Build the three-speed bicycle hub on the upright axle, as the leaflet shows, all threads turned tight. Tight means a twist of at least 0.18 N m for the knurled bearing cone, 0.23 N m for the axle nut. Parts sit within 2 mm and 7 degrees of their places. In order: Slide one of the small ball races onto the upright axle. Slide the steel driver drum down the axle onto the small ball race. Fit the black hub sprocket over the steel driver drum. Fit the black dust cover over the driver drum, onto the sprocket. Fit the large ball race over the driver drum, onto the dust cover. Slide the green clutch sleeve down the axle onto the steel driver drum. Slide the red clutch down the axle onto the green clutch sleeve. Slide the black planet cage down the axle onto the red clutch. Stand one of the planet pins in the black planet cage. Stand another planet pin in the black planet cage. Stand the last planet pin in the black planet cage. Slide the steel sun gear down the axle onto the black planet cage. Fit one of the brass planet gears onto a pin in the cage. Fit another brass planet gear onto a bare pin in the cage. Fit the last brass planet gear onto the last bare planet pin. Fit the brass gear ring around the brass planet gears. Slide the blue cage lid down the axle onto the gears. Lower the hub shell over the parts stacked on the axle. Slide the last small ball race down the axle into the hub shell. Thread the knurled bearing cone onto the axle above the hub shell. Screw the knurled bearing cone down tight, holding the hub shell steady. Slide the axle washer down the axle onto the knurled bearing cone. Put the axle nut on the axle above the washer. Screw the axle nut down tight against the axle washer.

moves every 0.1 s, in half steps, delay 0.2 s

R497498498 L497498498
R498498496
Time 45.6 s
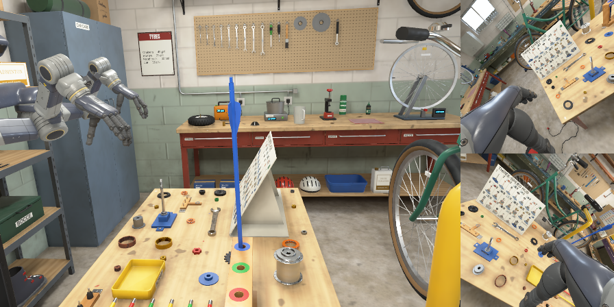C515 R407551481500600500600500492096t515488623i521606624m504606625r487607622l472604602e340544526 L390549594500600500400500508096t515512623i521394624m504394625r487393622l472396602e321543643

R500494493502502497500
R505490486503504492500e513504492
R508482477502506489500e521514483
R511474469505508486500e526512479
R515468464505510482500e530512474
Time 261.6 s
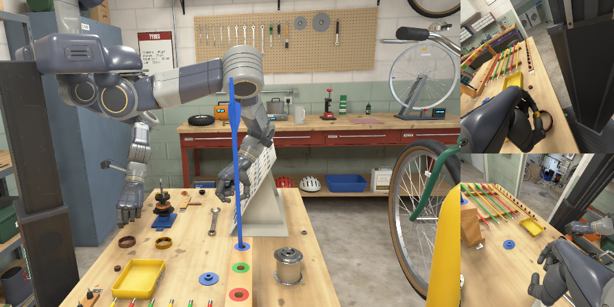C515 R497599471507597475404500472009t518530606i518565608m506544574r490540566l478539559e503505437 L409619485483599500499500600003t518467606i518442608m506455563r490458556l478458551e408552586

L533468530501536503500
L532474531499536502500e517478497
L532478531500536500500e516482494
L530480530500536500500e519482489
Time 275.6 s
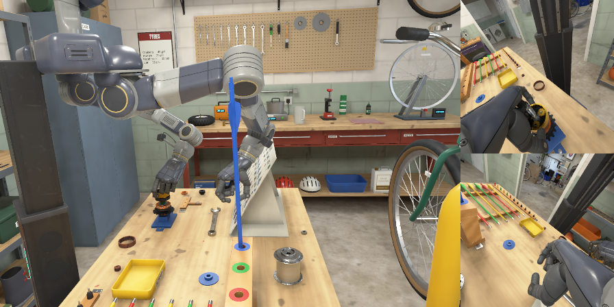C515 R497599471507597475404500472009t518530606i518565608m506544574r490540566l478539559e503505437 L432609518471595514533497594031t515485609i516423608m506455562r490457556l478458551e411540590

L498502499t500498500i500502500
L498496499t500501501i500499500
L497492501t499502504i500498501
L496490499t499502505i499497503e503488502
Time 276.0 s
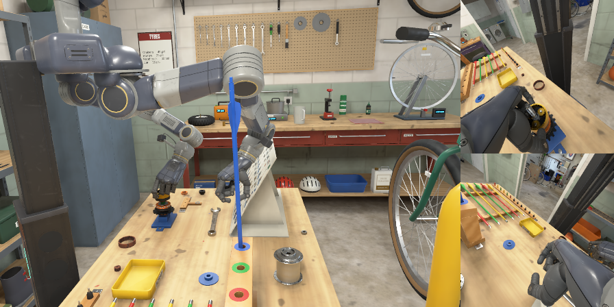C515 R497599471507597475404500472009t518530606i518565608m506544574r490540566l478539559e503505437 L433610518471595514533497594031t515485610i516422608m506455562r490457556l478458551e411541590

Lt500504507i499496505e503488502
L497498501t500504505i499495507m500501505r500502504l500502504
Lt501502501m500501506l500501503
Lm500499507r500502507l501502506
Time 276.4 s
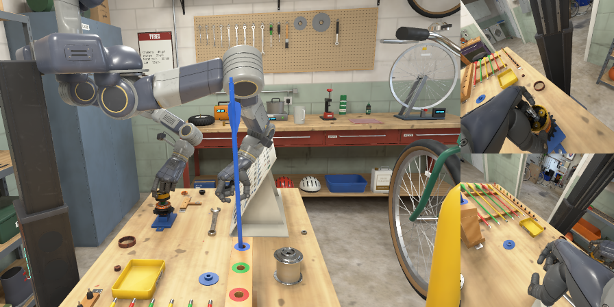C515 R497599471507597475404500472009t518530606i518565608m506544574r490540566l478539559e503505437 L432609518471595514533496594038t515489616i515418612m506455562r490457556l478458551e411539590

R497496501500502500500 L497496501t500500498m500500506l501500503
R499488504500504500500 L501488498m500500505l500500503
R503476509500508500500 L508480496m500501504r500500502l500500502
R509462516500518500500 L524474490r500500502
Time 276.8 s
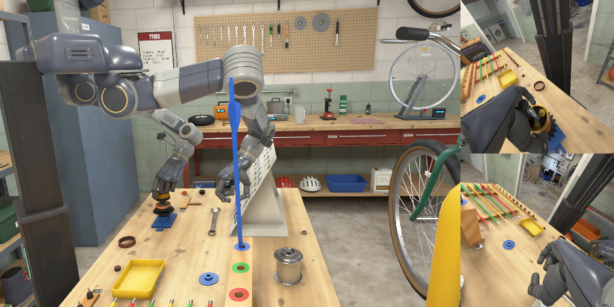C515 R497599471507597475404499473009t518530606i518565608m506544574r490540566l478539559e503505437 L433608518471595514533497594040t515490616i515415616m506456571r490459563l478460557e411539590

R515454520500526500500 L537472484500498500500r500500502
R519458522500530500500 L536478479500492500500l501500501
R519468522498532499500 L529488471500486500500t500497496i501505494r500501501l501501501
R515478517498530499500 L521500461500476500500t502488491i502512491e512504486
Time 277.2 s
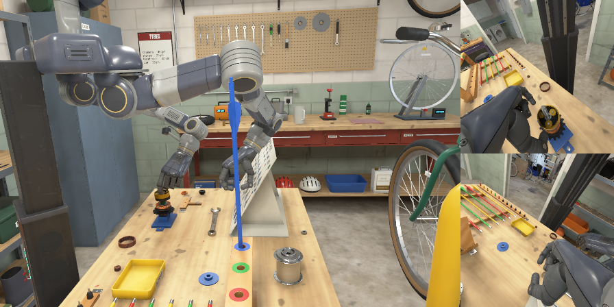C515 R501590476502597475400499491009t518530606i518565608m506544574r490540566l478539559e502502435 L440602515470595513531497595040t515491615i515415616m506456574r490459565l478460558e416537587

R510486514501522498500 L514510454500468500500i502512493e507506490
R504492508501512498500 L512512450498466499500t501490495i501509497e503510492
L513512448498466499500t500499499i501504499e503512492
L513512448498464499500t500501499i501505498m500500499r500500499
